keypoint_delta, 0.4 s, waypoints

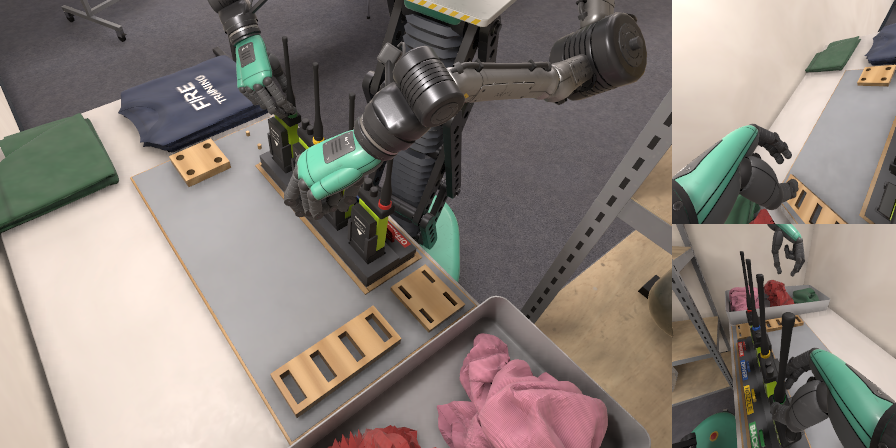R -95 562 749, 51 86 2, -6 6 -100, 26, tips 15 26 124, 23 68 126, 6 67 125, -10 40 66, -21 39 60. L -14 473 404, -1 100 1, 99 1 10, 30, tips 15 -24 124, 24 -69 126, 7 -69 125, -10 -40 66, -22 -39 59. Base. Camera 786, 0 79 62, 100 0 0

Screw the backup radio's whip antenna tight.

R519498456433500570497499591t500500500m500501500r500500500l500500500 L500500500500500499500500499t500500500i500499500m500500500r500500500l500500500 B500500500
